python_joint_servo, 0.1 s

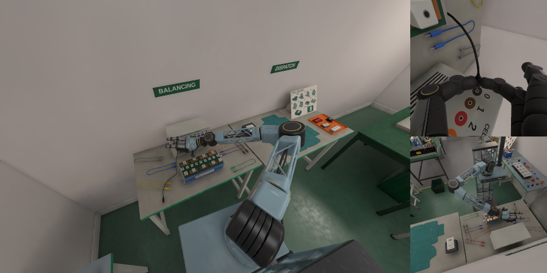R joints 60 86 68 117 -29 9 -83, 708 160 171, 35 84 -42, -4 46 89, 4, tips 0 -16 158, 30 96 176, 0 12 160, -30 94 176. Torso joints 599. Camera 17 176 953, 67 -23 -71, -33 -94 0
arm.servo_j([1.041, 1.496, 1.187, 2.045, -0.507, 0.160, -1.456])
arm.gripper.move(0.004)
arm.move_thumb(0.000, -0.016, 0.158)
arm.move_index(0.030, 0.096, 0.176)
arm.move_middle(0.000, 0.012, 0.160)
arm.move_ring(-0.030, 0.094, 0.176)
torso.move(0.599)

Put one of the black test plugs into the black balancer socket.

arm.servo_j([1.016, 1.504, 1.196, 2.001, -0.496, 0.178, -1.461])
arm.gripper.move(0.000)
arm.move_thumb(0.000, -0.007, 0.153)
arm.move_middle(0.000, -0.001, 0.152)
